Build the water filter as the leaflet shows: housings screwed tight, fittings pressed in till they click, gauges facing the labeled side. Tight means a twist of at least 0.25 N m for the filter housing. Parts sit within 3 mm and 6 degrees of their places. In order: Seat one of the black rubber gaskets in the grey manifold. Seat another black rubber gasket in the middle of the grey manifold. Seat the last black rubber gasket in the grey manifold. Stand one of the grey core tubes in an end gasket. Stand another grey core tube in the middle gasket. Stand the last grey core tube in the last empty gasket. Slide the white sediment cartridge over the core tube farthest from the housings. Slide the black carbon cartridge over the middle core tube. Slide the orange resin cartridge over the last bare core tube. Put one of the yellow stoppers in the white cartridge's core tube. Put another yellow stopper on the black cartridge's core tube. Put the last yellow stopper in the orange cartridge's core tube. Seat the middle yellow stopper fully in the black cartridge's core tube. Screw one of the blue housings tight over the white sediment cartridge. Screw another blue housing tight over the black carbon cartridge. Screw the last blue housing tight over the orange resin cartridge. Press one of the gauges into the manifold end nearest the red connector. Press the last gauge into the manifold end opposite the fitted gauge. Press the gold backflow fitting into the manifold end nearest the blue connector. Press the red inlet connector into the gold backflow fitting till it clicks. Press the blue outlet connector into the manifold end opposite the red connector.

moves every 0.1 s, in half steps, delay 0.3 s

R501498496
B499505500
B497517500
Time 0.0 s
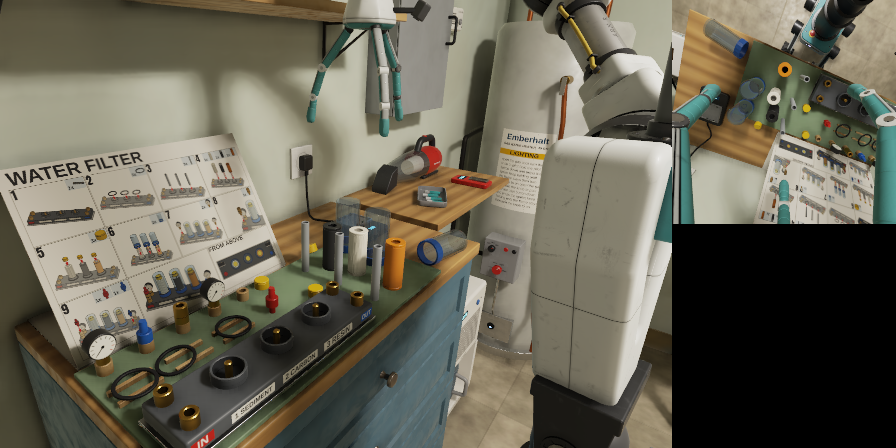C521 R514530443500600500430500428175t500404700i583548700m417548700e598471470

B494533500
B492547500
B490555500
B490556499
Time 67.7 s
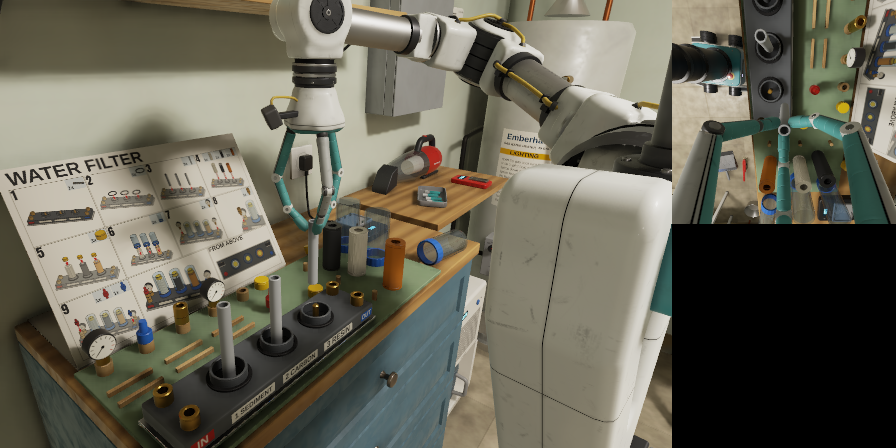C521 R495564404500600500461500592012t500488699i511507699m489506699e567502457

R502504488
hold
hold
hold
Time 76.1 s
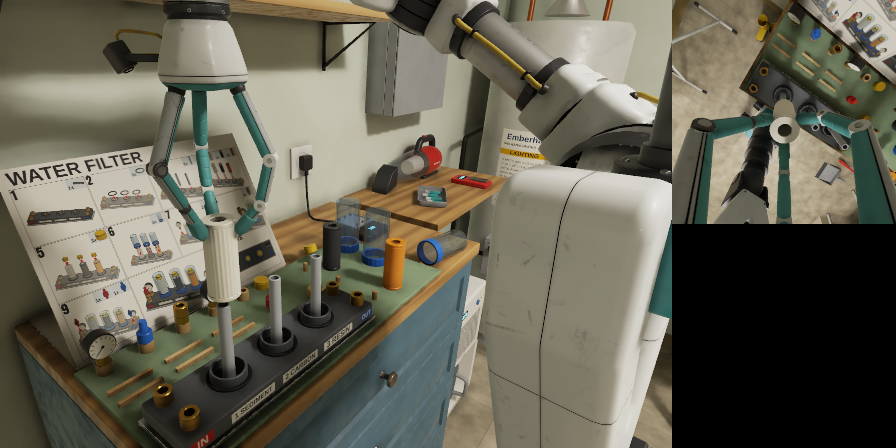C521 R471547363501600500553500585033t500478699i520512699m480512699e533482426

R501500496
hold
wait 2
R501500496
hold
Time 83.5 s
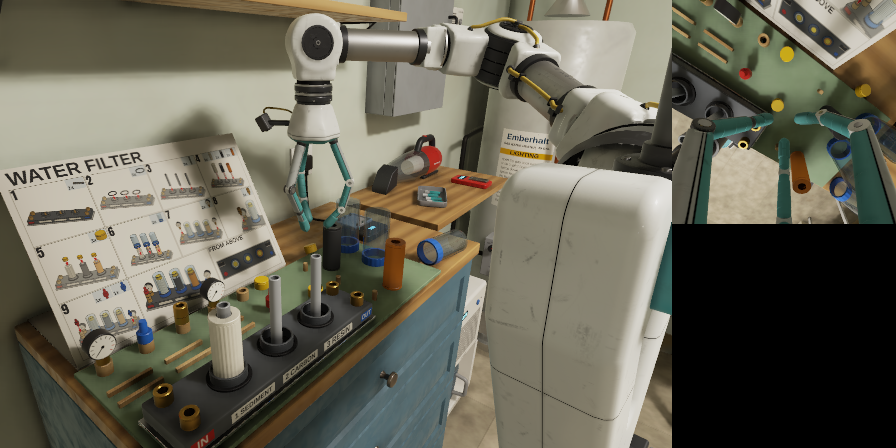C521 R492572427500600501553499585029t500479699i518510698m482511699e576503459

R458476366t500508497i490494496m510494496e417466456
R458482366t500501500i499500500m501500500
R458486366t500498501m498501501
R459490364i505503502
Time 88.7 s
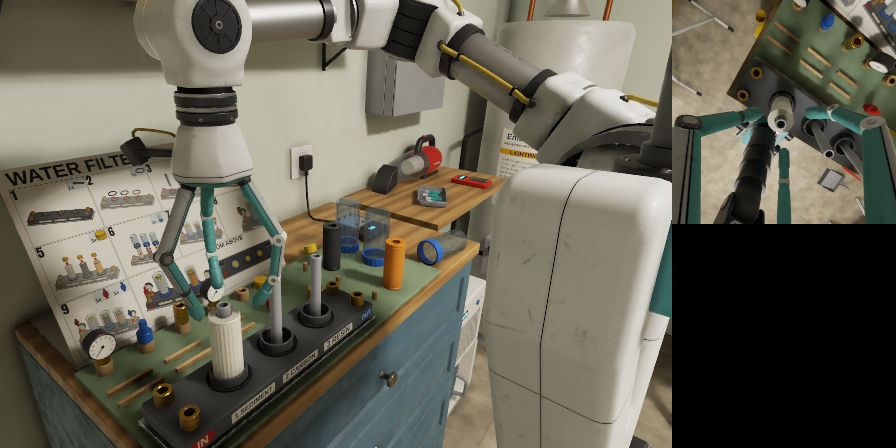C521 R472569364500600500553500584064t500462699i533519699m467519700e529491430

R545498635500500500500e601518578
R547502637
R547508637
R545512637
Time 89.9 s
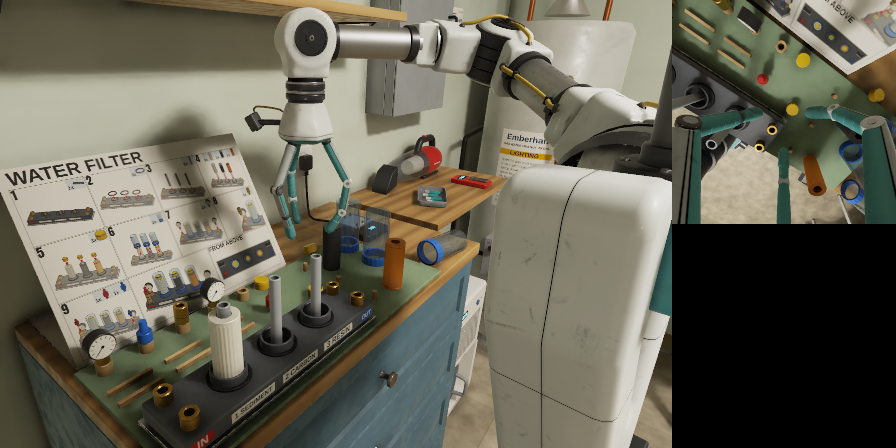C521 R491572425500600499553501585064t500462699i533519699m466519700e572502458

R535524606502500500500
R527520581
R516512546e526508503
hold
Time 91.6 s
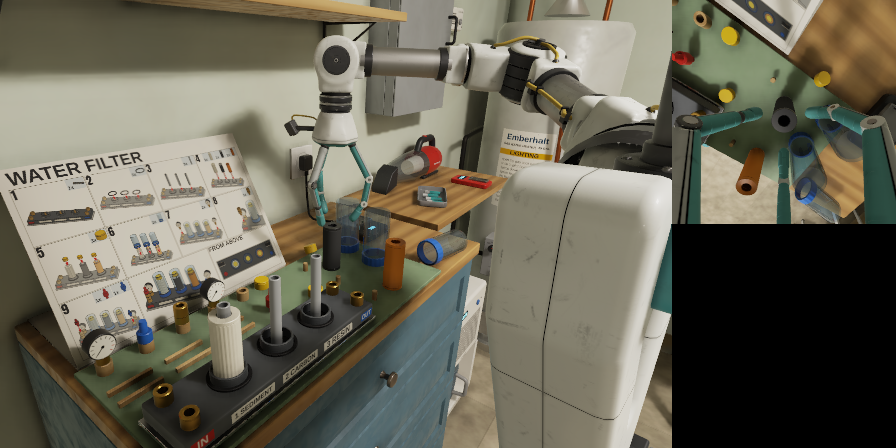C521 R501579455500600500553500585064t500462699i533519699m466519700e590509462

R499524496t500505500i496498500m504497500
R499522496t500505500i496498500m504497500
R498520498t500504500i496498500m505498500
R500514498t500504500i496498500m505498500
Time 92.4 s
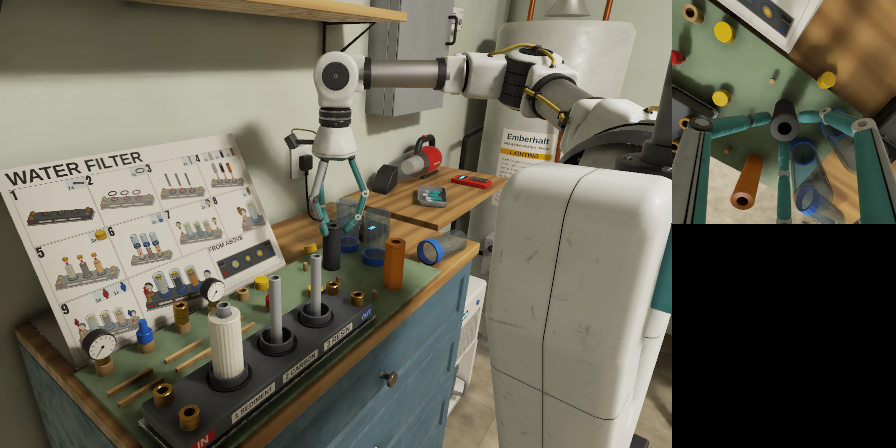C521 R501585455500600500553500585038t500475699i523513699m478513700e590512463

Rt500504499i495497499m505497498
R501496496t500508498i490494497m511494497
R498480487t500512496i486492495m514492495
R495458475t500511497
R488436447
R481424417i487492496
R478420394e464452485
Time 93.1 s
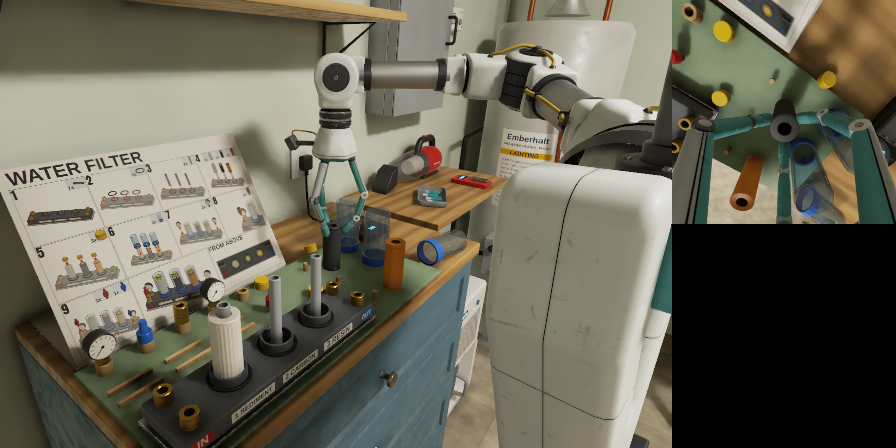C521 R501586455500600500553500585032t500478699i520512699m481511699e590512463

R476420381
R475418377
R475418377
R473418377
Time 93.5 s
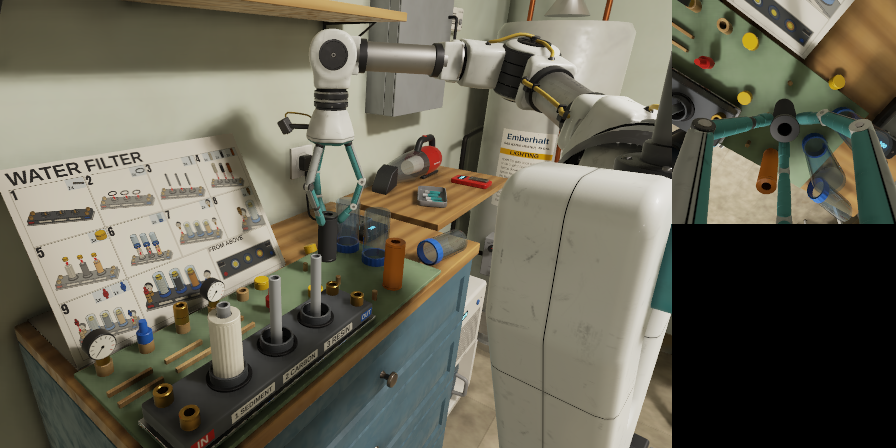C521 R499575445499600500553500585032t500478699i520512699m481511699e586507461

R475418377
R475418377
R475422375e439442458
R474434371e436444453
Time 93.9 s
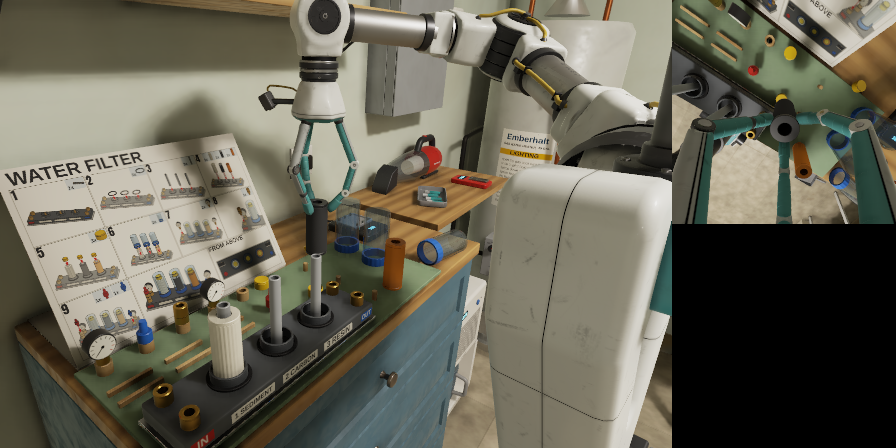C521 R494562426500600500553500585032t500478699i520512699m481511699e577498457

R471450366e430450450
R471468364e428460450
R470484368e427468447
R477496388
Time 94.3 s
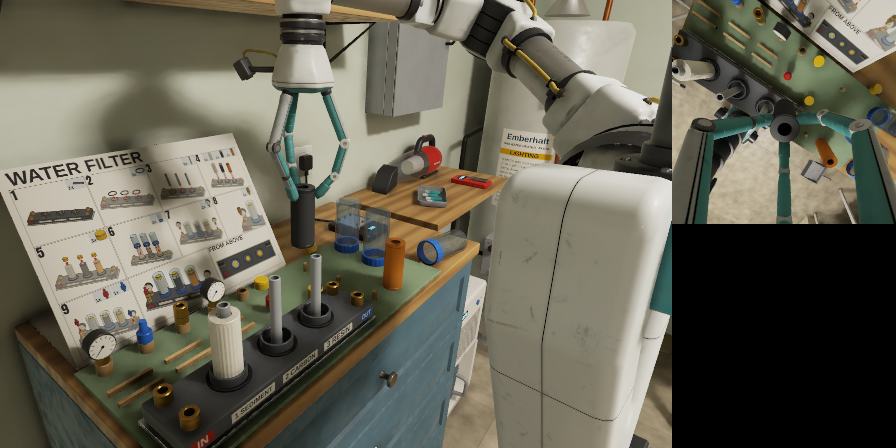C521 R490550406500600500553500585032t500478699i520512699m481511699e566489451

R482504411
R490504445
hold
hold
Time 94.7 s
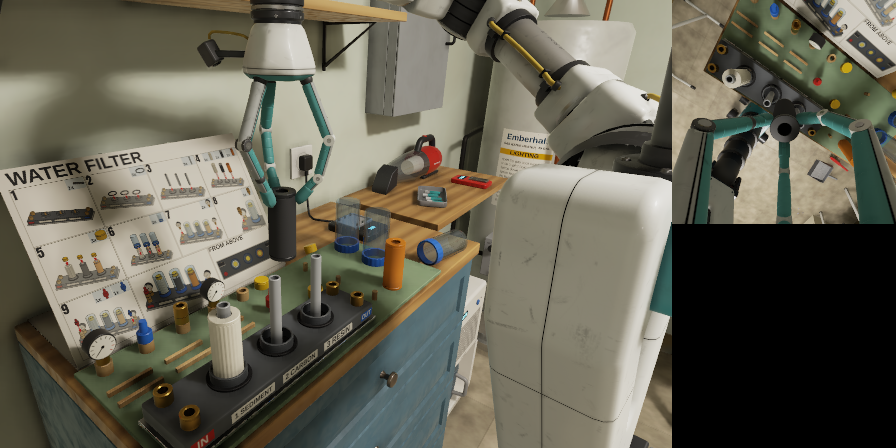C521 R485547386500600500553500585032t500478699i520512699m481511699e553482441

hold
hold
hold
hold
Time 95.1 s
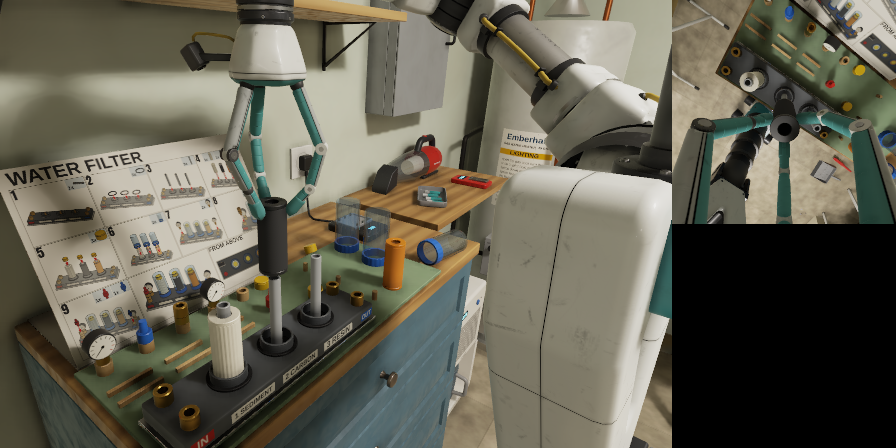C521 R484547379500600500553500585032t500478699i520512699m481511699e549481439

R501506496
R501516496
R501534496
R501550496
R499564496
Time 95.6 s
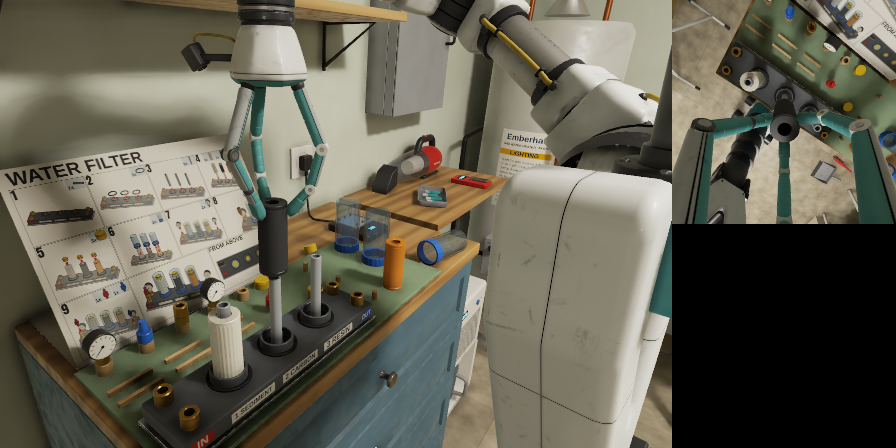C521 R484548379500600500553500585032t500478699i520512699m481511699e550481439

R499574496
R499578496502500500500e488528512
R501582496e488530512
R501576496e488528510
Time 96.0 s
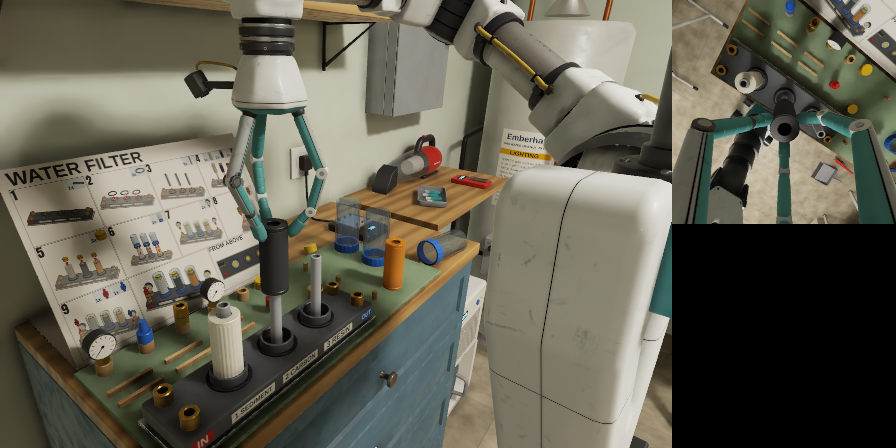C521 R484556379500600500553500585032t500478699i520512699m481511699e548484440

R503570496500500500500e490532512
R500558498e492528511
R500546498
R500532498
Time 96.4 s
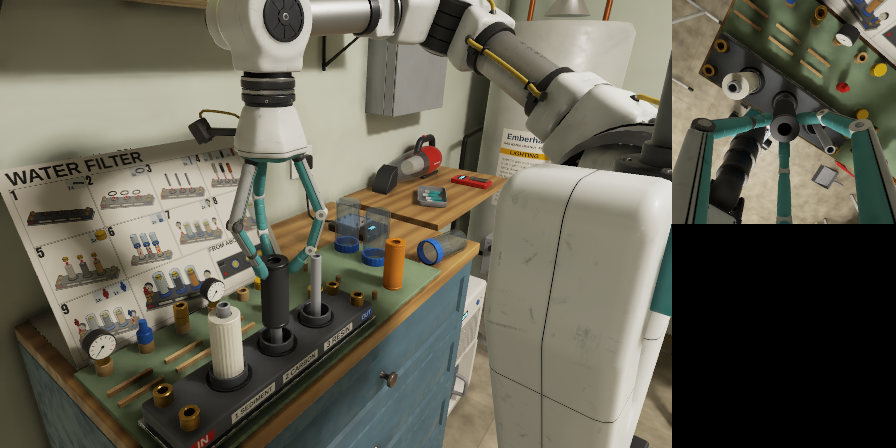C521 R484569379500600501553499585032t500478699i520512699m481511699e546489442

R501520496
hold
R501504496
hold
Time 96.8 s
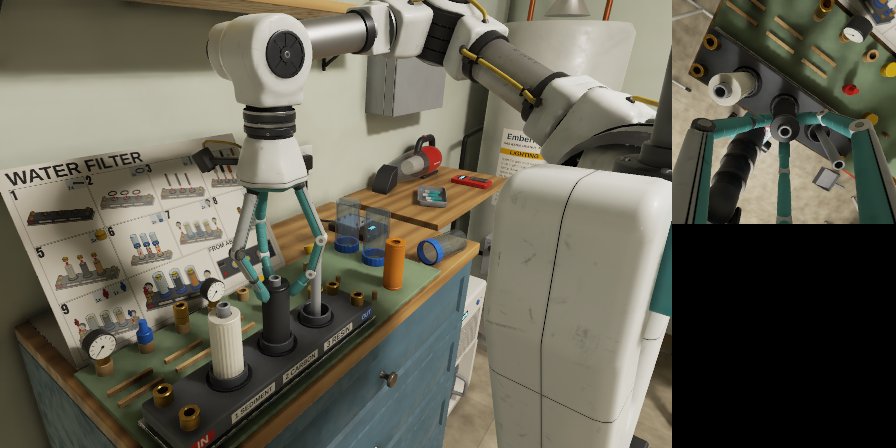C521 R484577379500600500554500584032t500478699i520512699m481511699e544493443

hold
Rt500505499i494495498m507496498
R498498498t500501500i499500500m500500501
R498496498t500499500i501501500m499501500
R500492498t500498500i501501500m499501500
R502474500t500498500i502501500m498501500
R507452505t500497500i502501500m498501500
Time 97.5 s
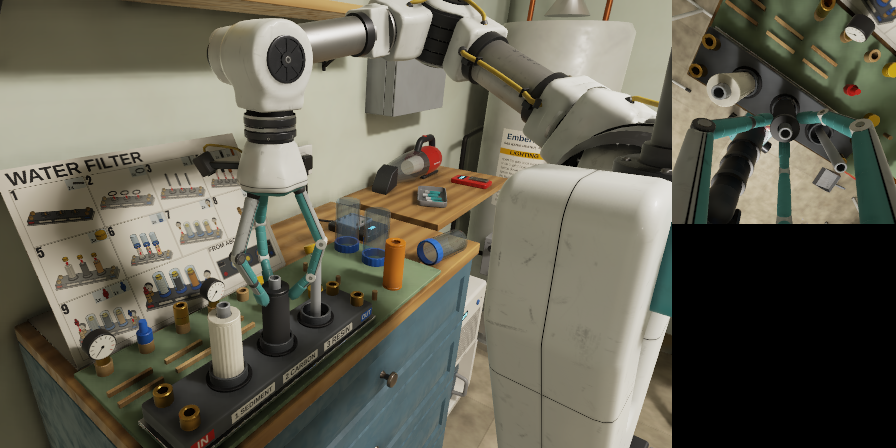C521 R484577379500600500554500584034t500477699i521513699m481512700e544493443

R515438515t500492500i507504500m492504500
R527438528t500487500i511506500m488506500
R545456551i508504500
R563472575e597504547
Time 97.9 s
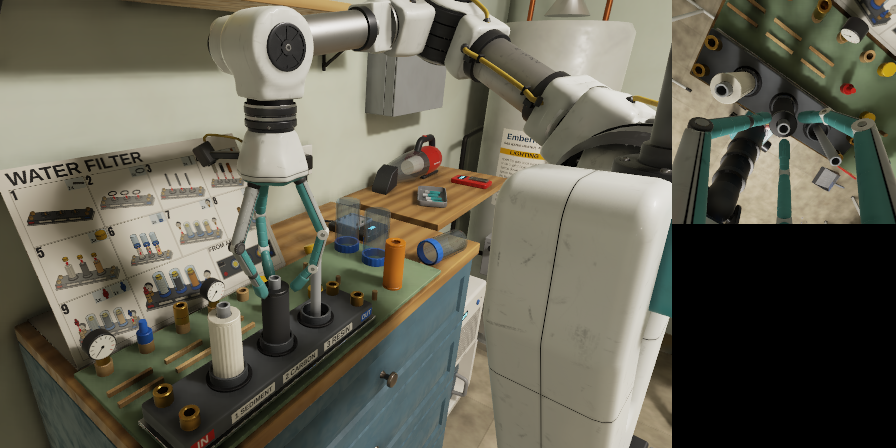C521 R484573380500600500553500585040t500474699i523514699m478513700e545492443

R578488592m498501500e617516557
R586496602i501500500e630522555
R590502605
R588510604
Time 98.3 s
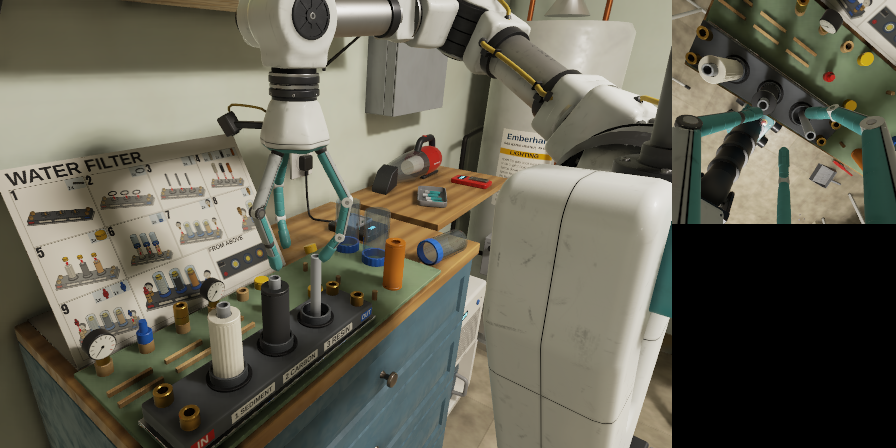C521 R492566389499600500553500584063t500462699i532519699m467519700e555491447

R588520604
R586530604500500498500
R586538602e638556522
R585540600
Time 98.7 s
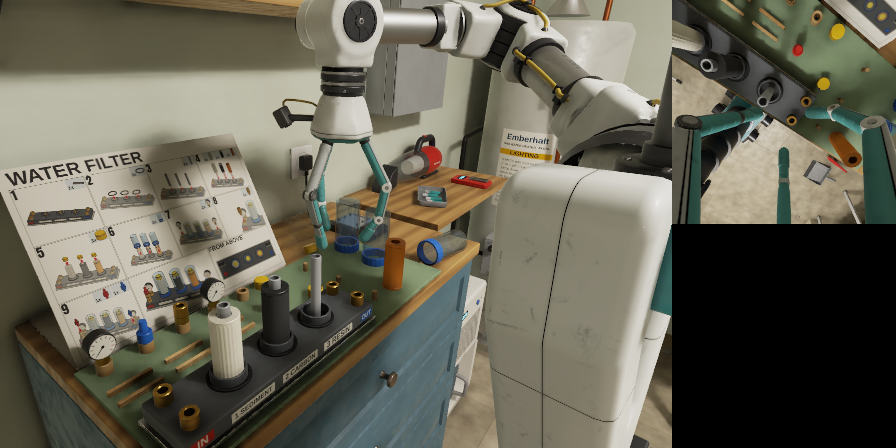C521 R506567406499600500553500584063t500462699i533519699m467519700e576495456

R583540597
R578538592
R567532578
R550524558
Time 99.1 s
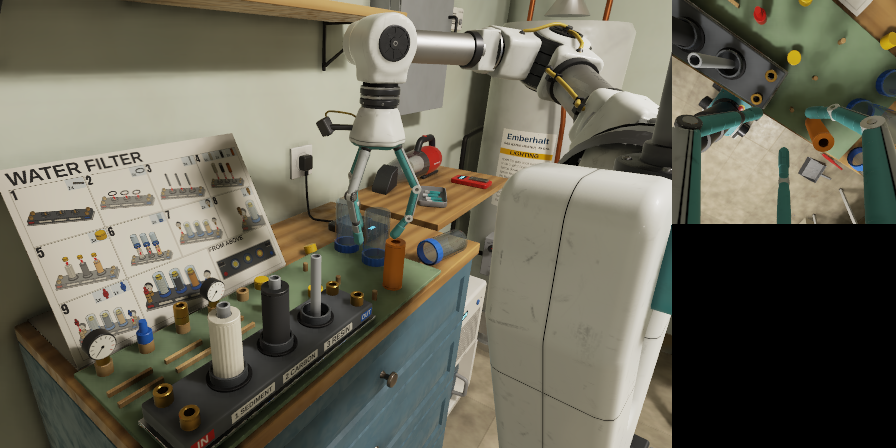C521 R520573423499600500553501584063t500462699i533519699m467519700e598504460

R530512534
hold
hold
R500498498
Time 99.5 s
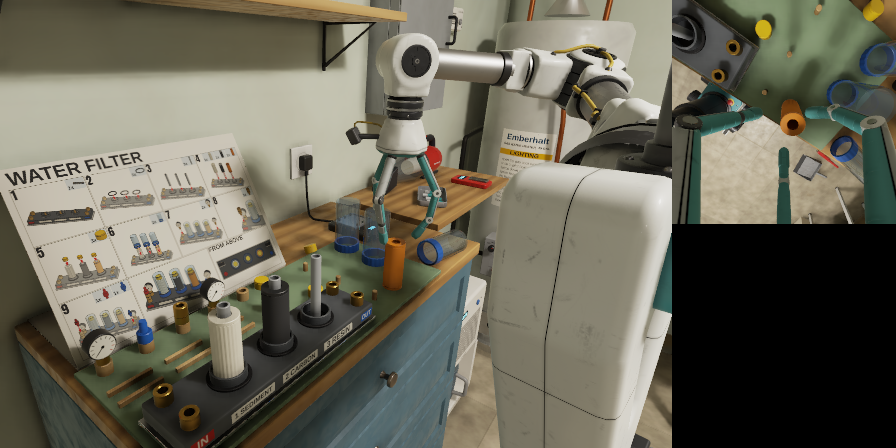C521 R530578435499600500553501584063t500462699i533519699m467519700e614512460

R501498496500500500500
hold
R500504498t500504500i496498500m505497500
R500512502
R500522502t500504500i496498500
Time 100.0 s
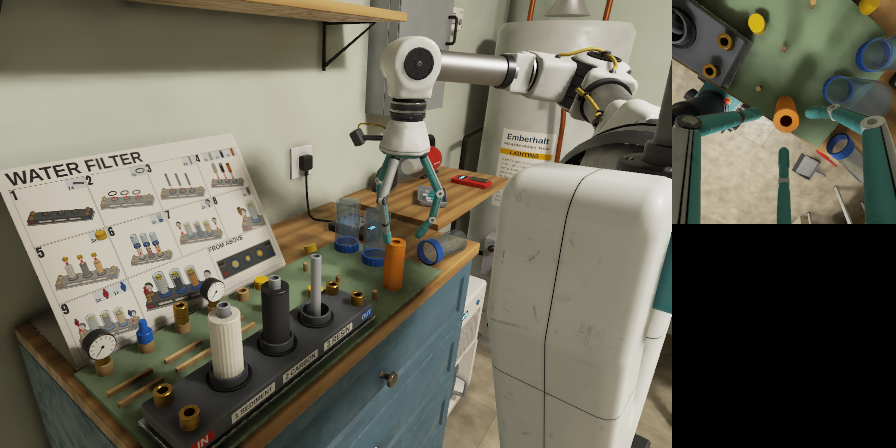C521 R531579437500600500553500585063t500462699i533519699m467519700e617514459

R500528502t500504500i496498500m505497500
R500530498t500504500i496498500m505497500
R500528498t500504500i496498500m505497500
R501520496t500504500i496498500m505497500e509504498
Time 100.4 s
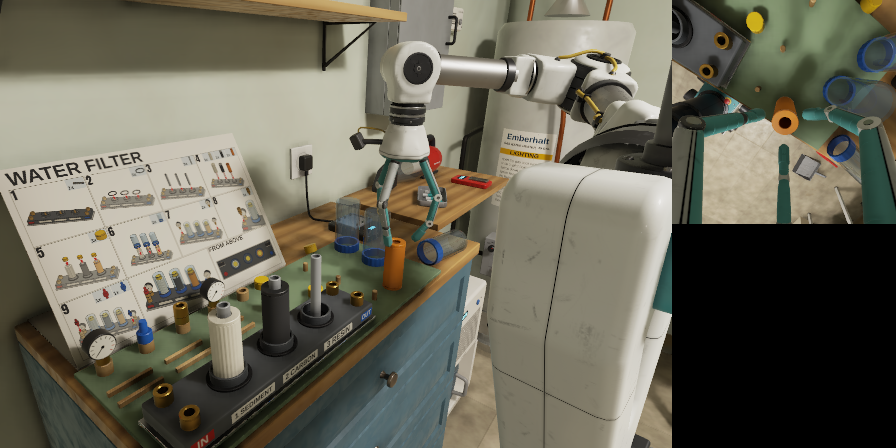C521 R531581437500600500553500584054t500466699i529517699m472516700e617514459

Rt500504500i496498500m505497500
Rt500504500i496498500m505497500
Rt500504500i496498500m505497500
R498498498t500504500i496498500m501500499
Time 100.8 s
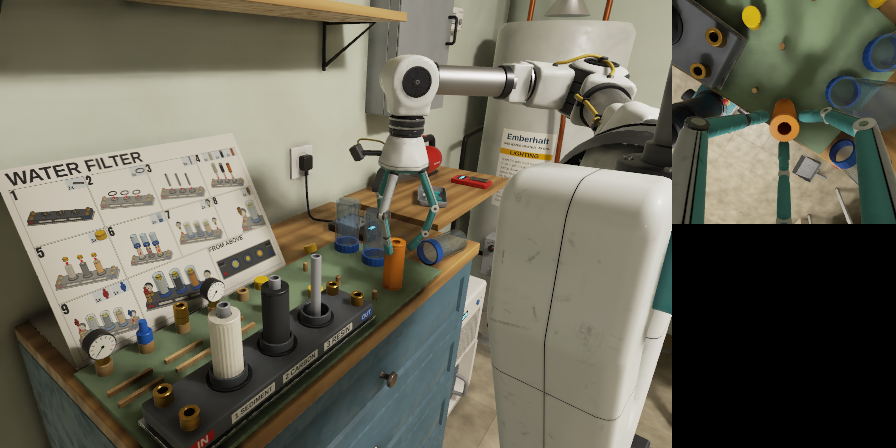C521 R532586437500600500553500585041t500472699i524514699m478512700e617516460

Rt500499500i501500500m500500499
Rt500503499i495497498m507496498
Rt500507498i490494497m513493497
R497486493m511494497
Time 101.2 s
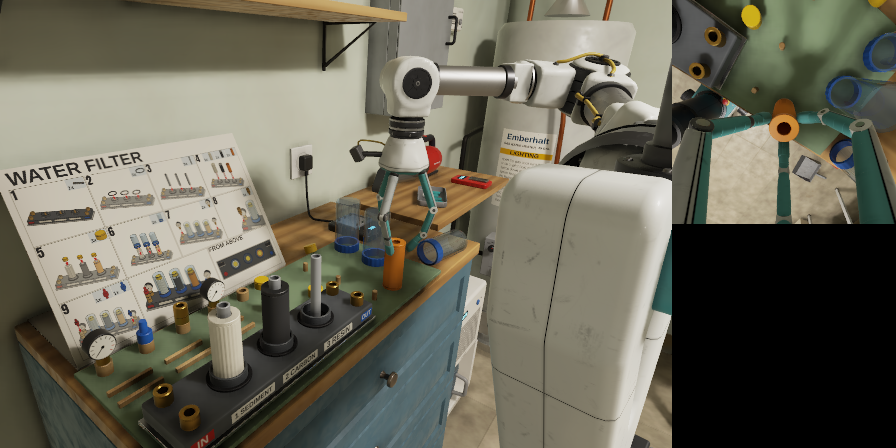C521 R532586437500600500553500585035t500476699i522513700m481511700e617515459

R490466486
R477440469t500508498
R457422447i490494497m510494497
R441412428i489494497m511494496
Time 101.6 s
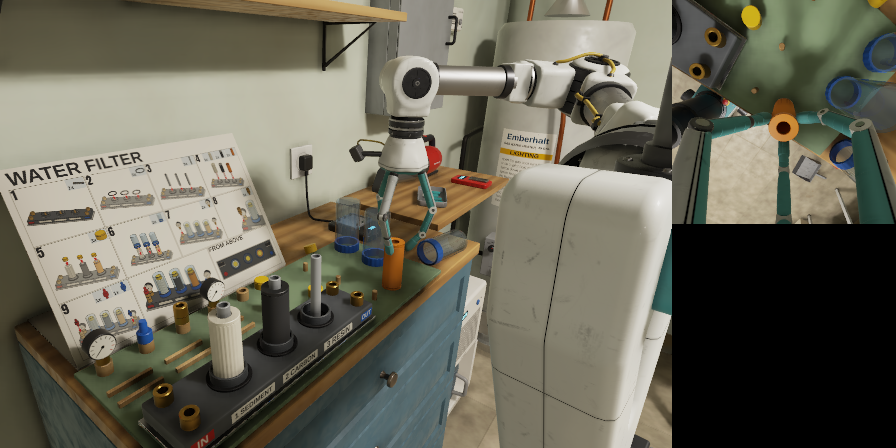C521 R531586437500600500553500585033t500476699i521512699m483510699e617515459

R429406413t500509498i488493497m512493496e407432498
R426404407t500510497i486492496m514492495
R427404405
R427406405
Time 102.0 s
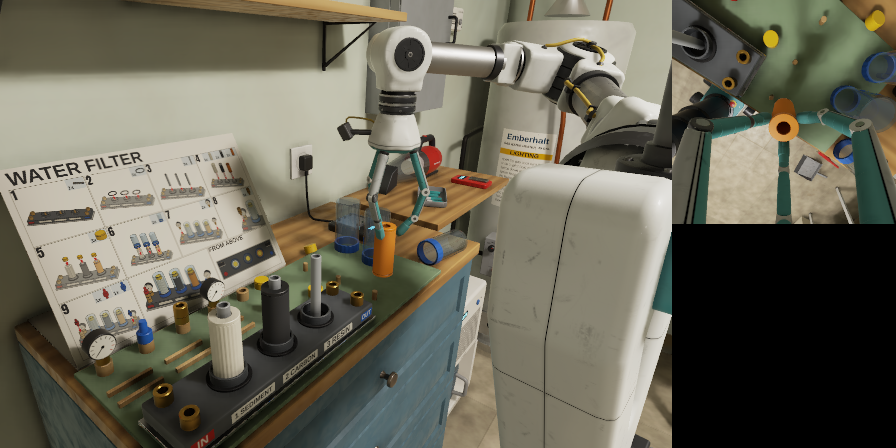C521 R525574430500600500553500585033t500476699i521512699m483510699e609510460

R426406407e402430469
R426412407e403434463
R426424407e406436458
R431446412
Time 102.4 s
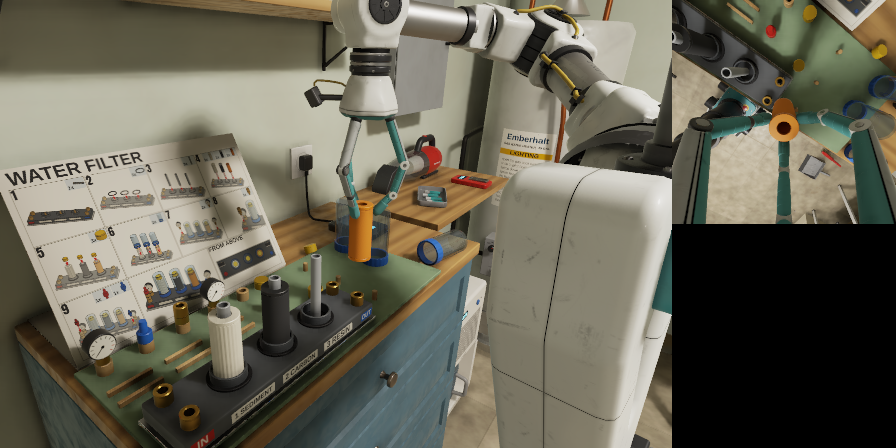C521 R513559415500600500553500585032t500476699i521512699m483510699e591498458

R441472426i487491496
R458490445
hold
R490500486
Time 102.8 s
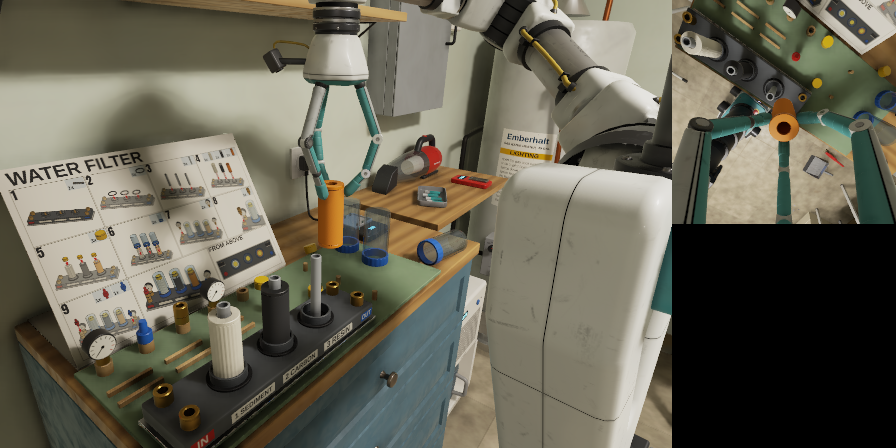C521 R501548401500600500553500585032t500476699i521512699m483510699e575486452

hold
hold
hold
hold
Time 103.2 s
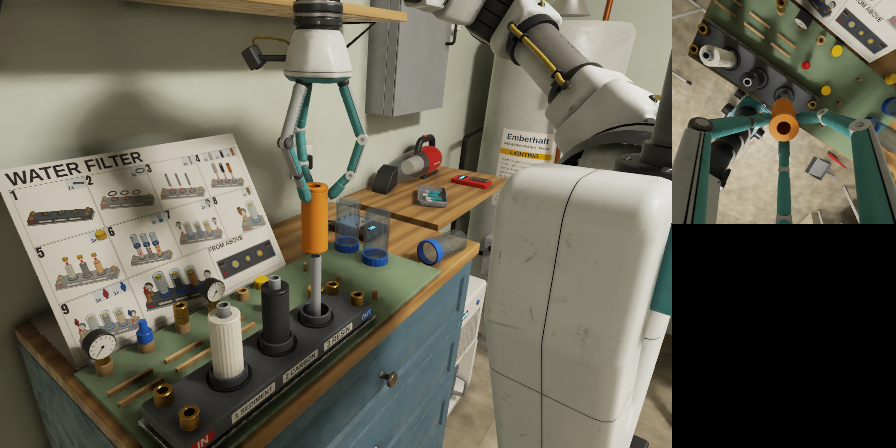C521 R497548396500600500553500585032t500476699i521512699m483510699e568484449

hold
hold
hold
R503506496502500500500t500510498i487491496m513491495
R505516497504500501500
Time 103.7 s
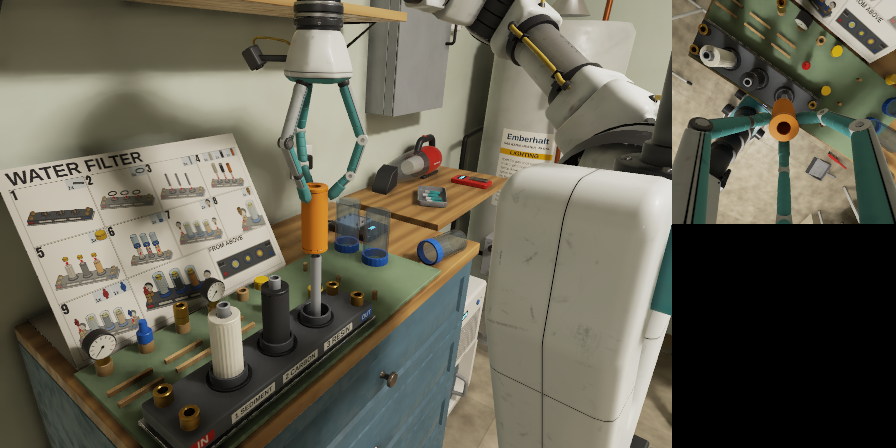C521 R497548396500600500553500585032t500476699i521512699m483510699e568484449

R505534497
R503550496
R501564496502500500500
R499574496e493528513
R501578496e493530513
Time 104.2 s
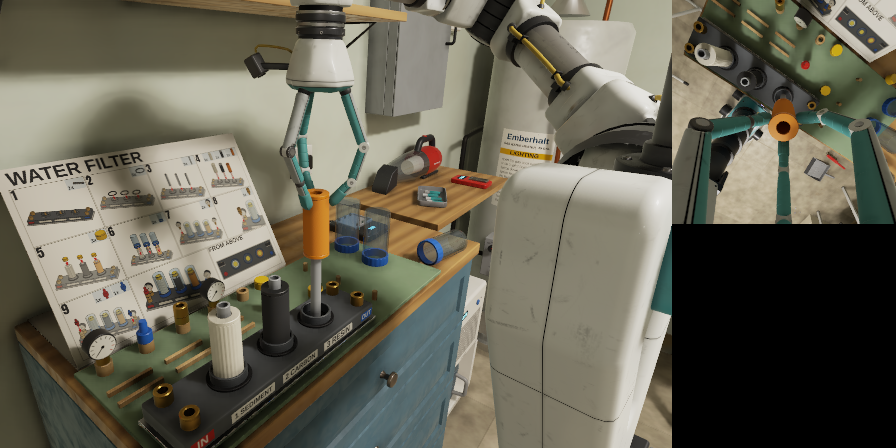C521 R497551396499600501553499585032t500476699i521512699m483509699e568485449

R501580496e493530513
R501576496
R501570496
R501558496
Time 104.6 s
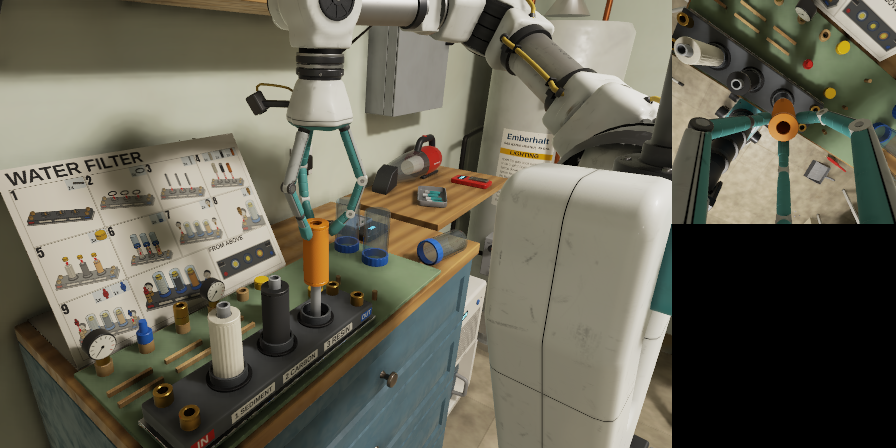C521 R497563396500600502553499585032t500476699i521512699m483509699e566489451

R501546496
R501530496
R501520496
hold
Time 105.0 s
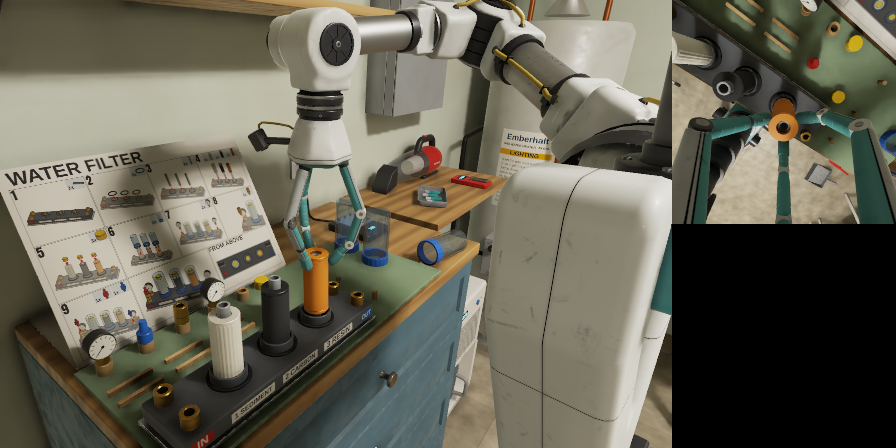C521 R497574396499600502553499585032t500476699i521512699m483509699e564494453

hold
hold
Rt500508498i491493497m510493497
Rt500503499i497498499m503498499
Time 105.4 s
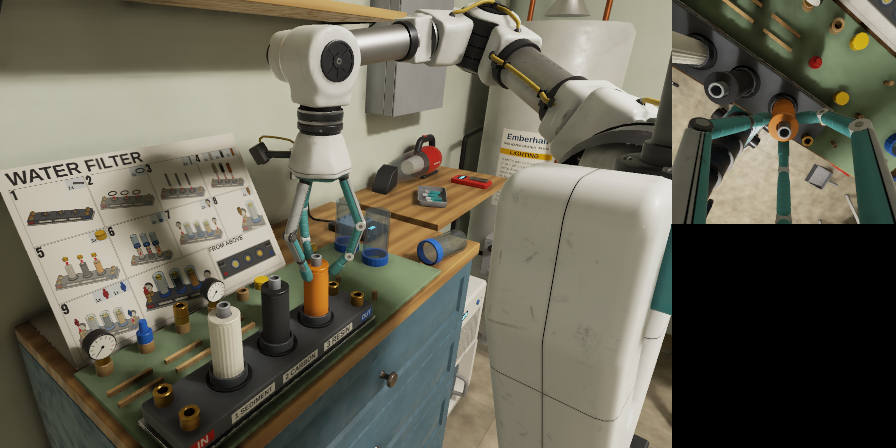C521 R497578396499600502553499585032t500476699i521512699m483509699e564496453

Rt500499500i501500500m499500500
Rt500499500i501501500m499501500
Rt500498500i501501500m499501500
Rt500498500i502501500m498501500
Rt500494500i505503500m494503500
Rt500494500i506503500m491505500
Rm492505500
hold
Ri500501500
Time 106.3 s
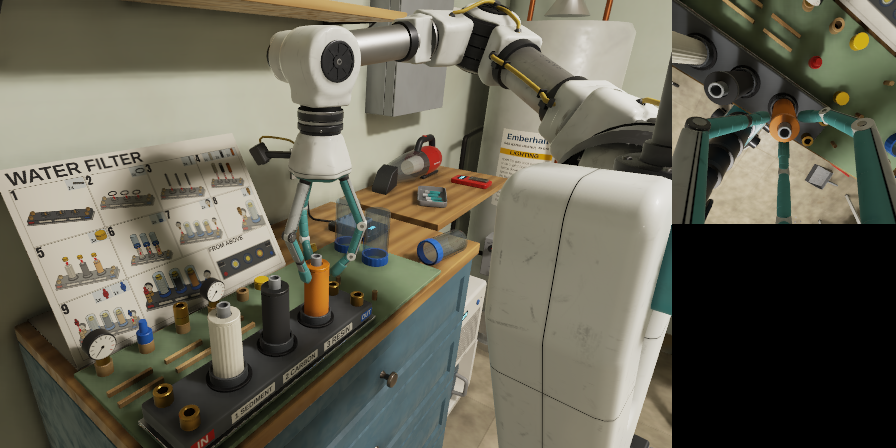C521 R497578396499600502553499585041t500471699i525514699m479512699e564496453

hold
R498496498
R498494498
R498490498
R500474500
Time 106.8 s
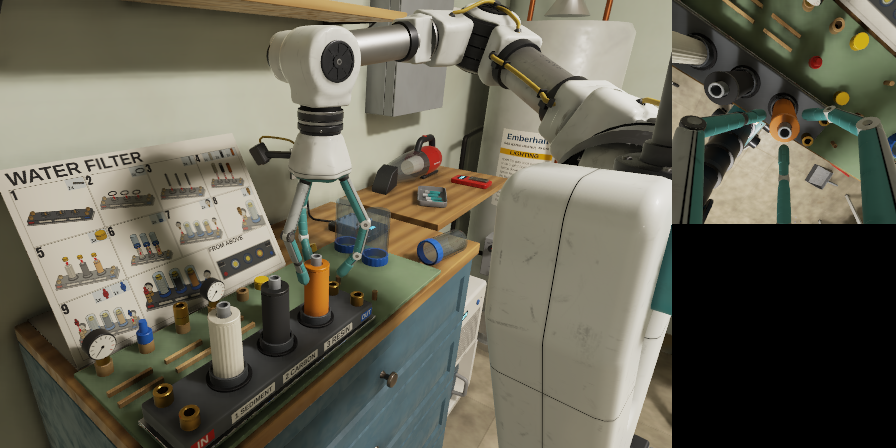C521 R497578396499600502553499585054t500467699i529517699m471516699e564496453

R499456504500498500500
R499442518500496500500
R498442534500492500500
R496462554498486500500e542502512
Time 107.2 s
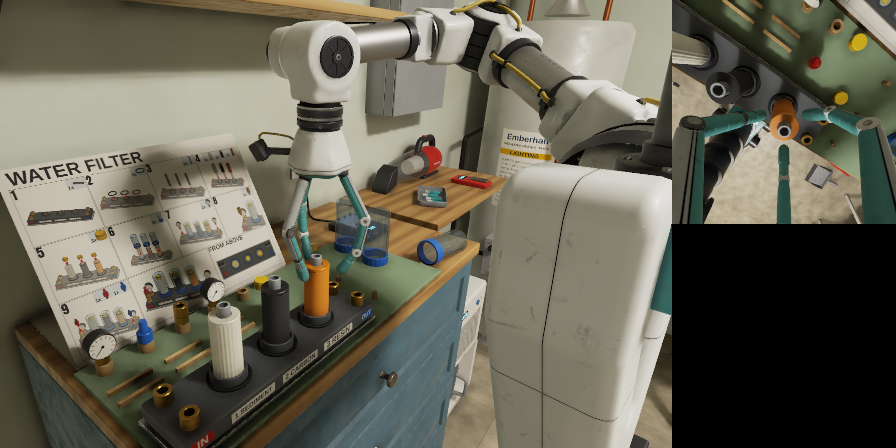C521 R497576397499600502553499585054t500467699i529517699m471516699e564495453

R494488572498480500500
R493528580498478498500
R492562582500478498500
R494590576500480498500
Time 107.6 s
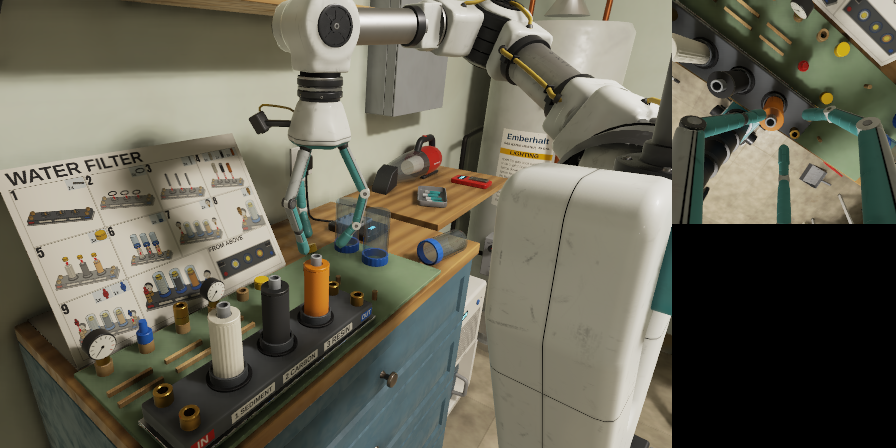C521 R497568403499600501549500587054t500467699i529517699m471516699e568494454

R493606568500482500500
R495610560500484500500
R496608554500486502500e519560520
R496592542500490500500e512548514
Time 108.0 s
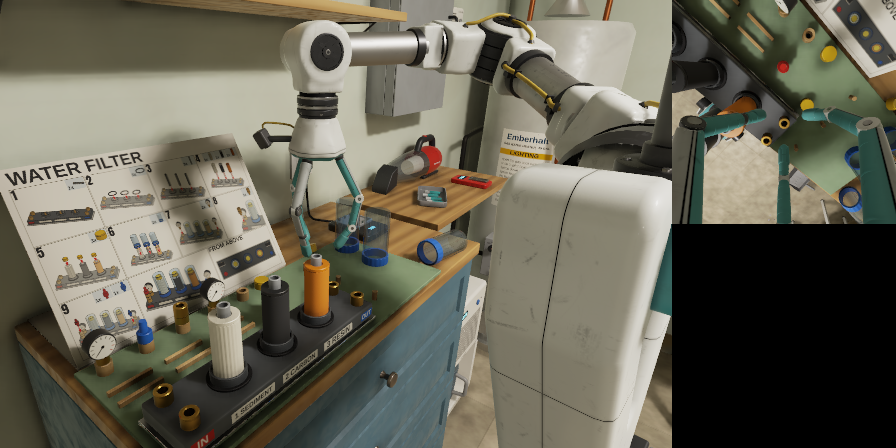C521 R496578416500600500538500592054t500467699i529517699m471517699e573501458

R498570530502492500500e508534510
R499542514e507522507
Re507510503
hold
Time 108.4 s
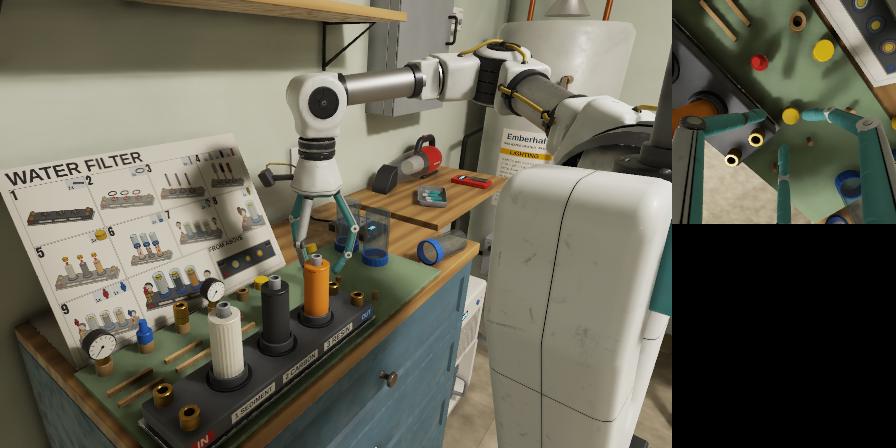C521 R495595425500600499531501595054t500467699i529517699m471517699e575511461

hold
R500498498500500500500
hold
hold
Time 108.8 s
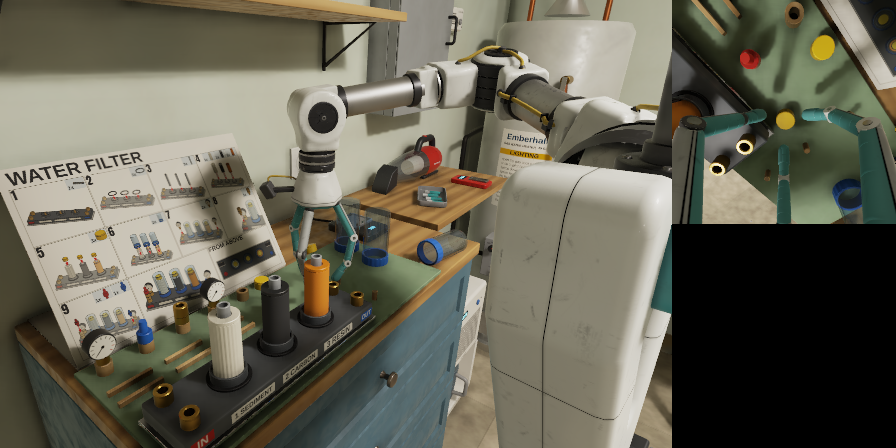C521 R495599426500600500530500595054t500467699i529517699m471517699e575513462

R498504498t500504501i496497500m504498500
R498510500
R498516500t500504500i496497500m504498500
R498520498t500506500i496498500m504498500
R500520498i496498500m504498500
R501520496t500505500i496498500m504498500
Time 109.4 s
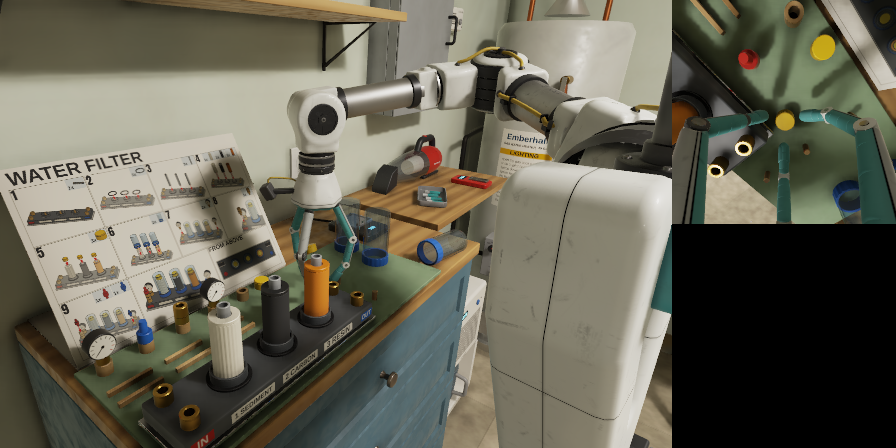C521 R495600426500600500530500595046t500471700i525514699m474515699e575513462

R501516496t500506500i496498500m504497500
R501512496i496498500m504497500
Rt500505500i496498500m504498500
R498502498t500505500i496498500m504498500
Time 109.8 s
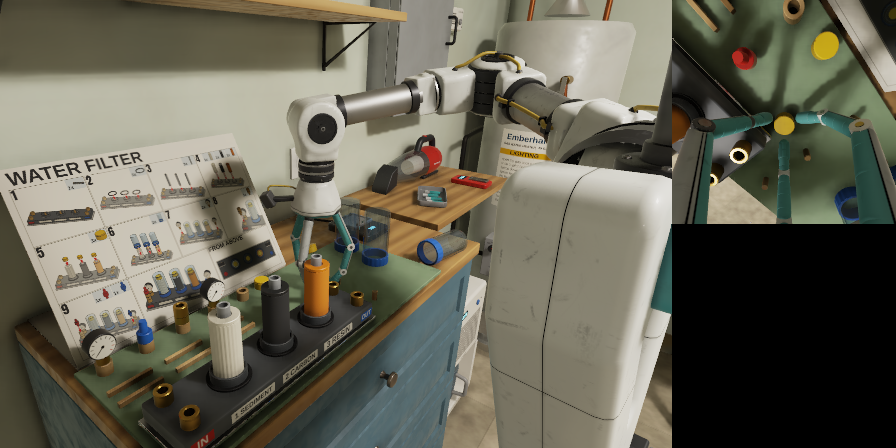C521 R495603427500600500530500595035t500477700i521512699m479512699e574515462

Rt500506500i496497500m504498500
Rt500502499i498499499m502499499
R500500498t500505497i493495497m507496497
R501496496t500509496i488492495m512493495
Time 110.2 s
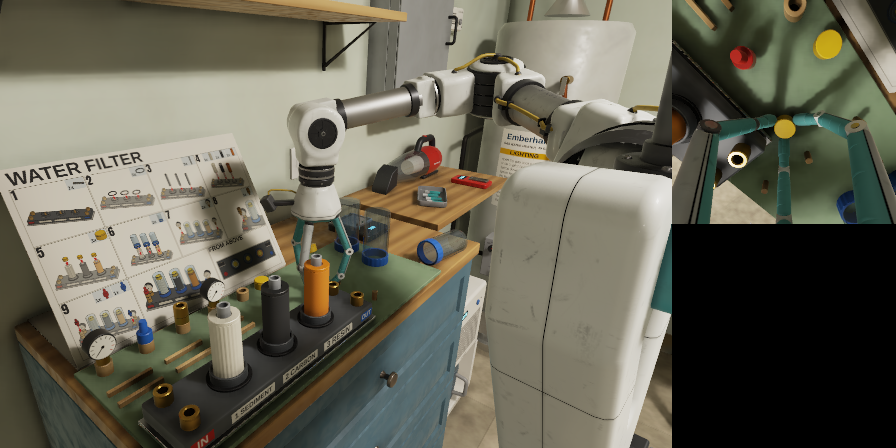C521 R495605427500600500530500595025t500483700i517510700m483510700e574516462

R499478494t500511496i486491495m514492495
R498452489
R491424474t500510497e499464494
R484406454e484452487
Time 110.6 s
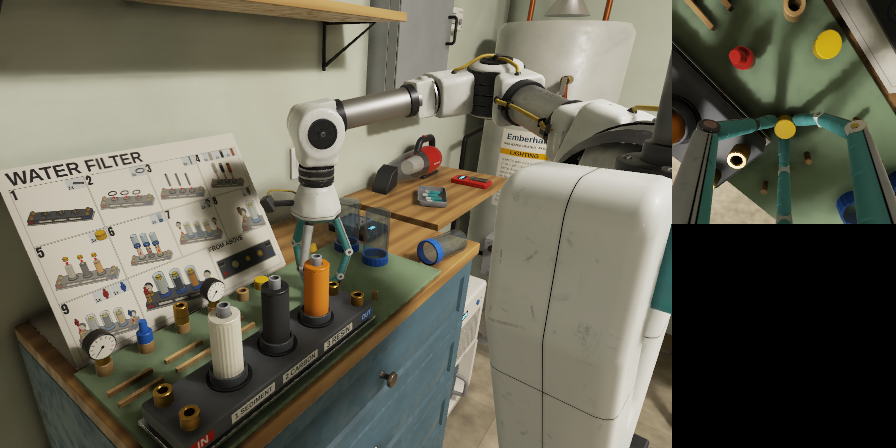C521 R495605427500600500530500595023t500484699i516510699m484509699e574516462

R477398430e463446479
R471396415e454444475
R469398407e445444469
R468400402e442444464
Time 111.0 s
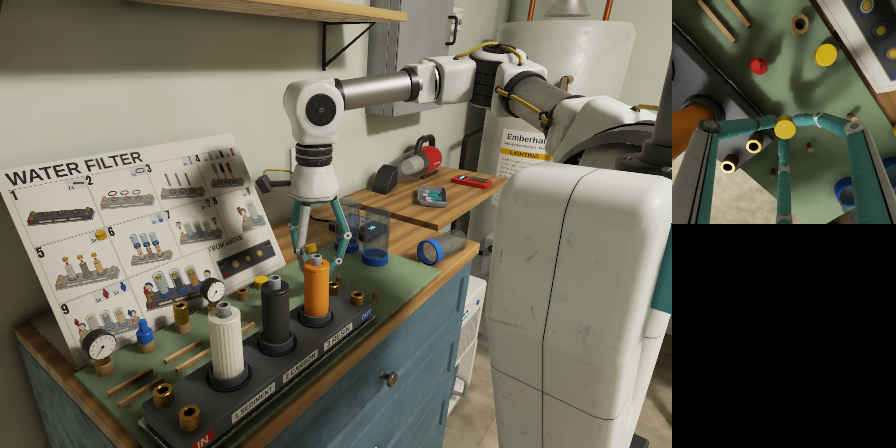C521 R493593423500600500530500595022t500484699i516509699m484509699e573511461

R465410398e436446459
R462420391
R459436382
R457448376
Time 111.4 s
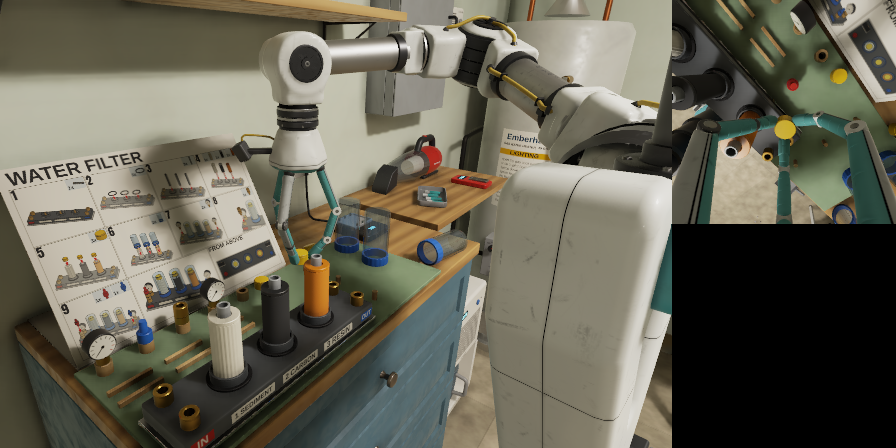C521 R488577408500600500530500595022t500484699i516509699m484509699e564502456

R456464369
R454478367e412470430
R456490369
R457494376
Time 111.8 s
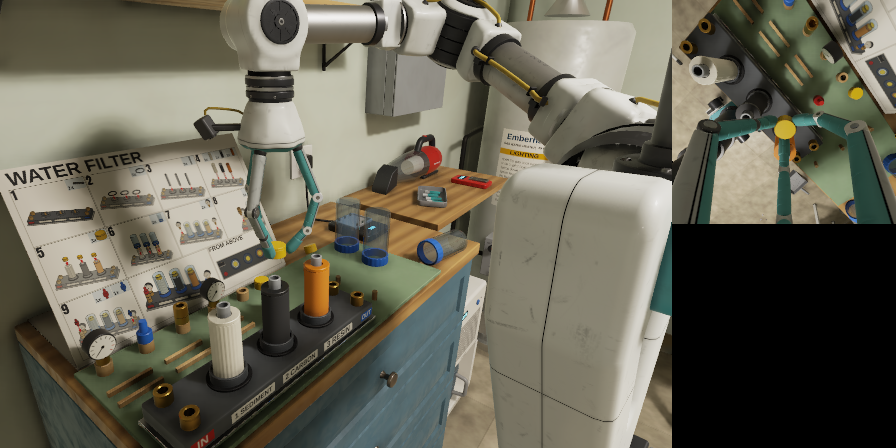C521 R481567390500600500530500595022t500484699i516509699m484509699e551494447

R465502396
R475504420
R485506450
Ri486493495
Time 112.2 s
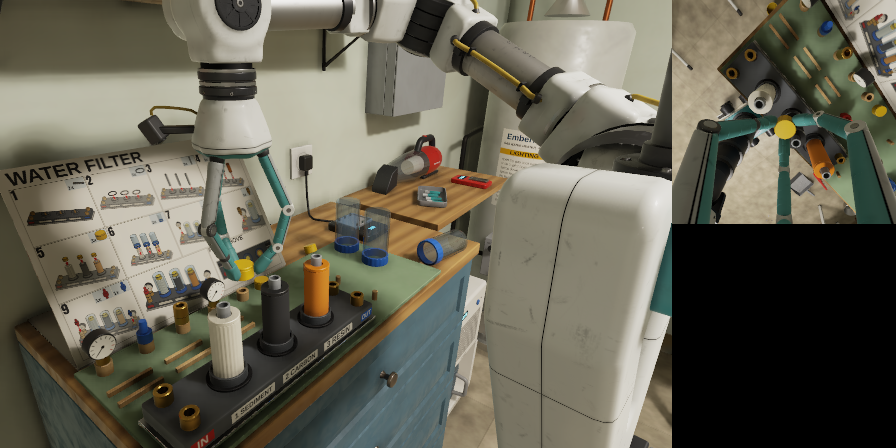C521 R474565370500600500530500595022t500484699i516509699m484509699e536489435

hold
hold
R500498498500500502500
hold
